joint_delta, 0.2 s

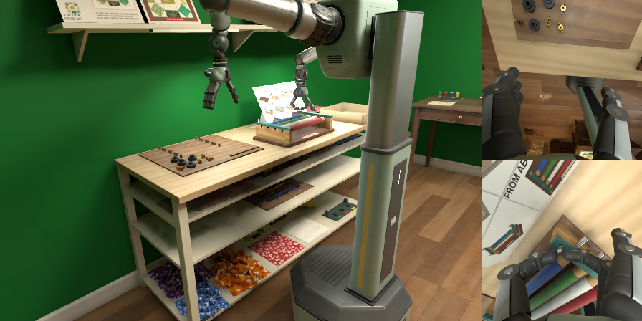R joints 87 39 -117 54 -63 15 -117, 627 -421 112, 0 2 -100, -70 -72 -2, 7, tips 0 -15 128, 23 82 143, 0 9 130, -23 92 138. L joints 131 66 -133 122 -78 11 -129, 427 369 293, 0 0 -100, 0 -100 0, 126, tips 0 76 145, 23 -74 147, 0 -74 147, -23 -74 147. Torso joints 850. Base. Camera -597 1185 503, 71 -62 -34, -67 -74 -5

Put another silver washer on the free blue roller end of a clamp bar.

R500501500500500500500498t500501500i500505497m500499501r500502498 B500500500
